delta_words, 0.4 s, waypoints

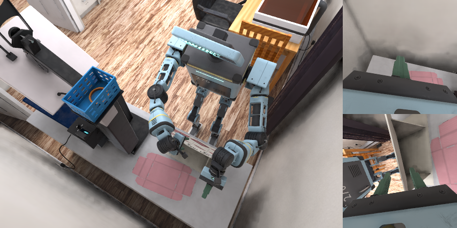R 9 1154 416, 42 85 32, -45 51 -74, 52. L 94 1058 128, -38 63 -67, -87 -1 48, 0. Base. Camera 2178, -5 88 46, 100 6 0

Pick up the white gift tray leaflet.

R right 10 down 21 away 7 tipaway 0 close 2 L up 1 B500500500
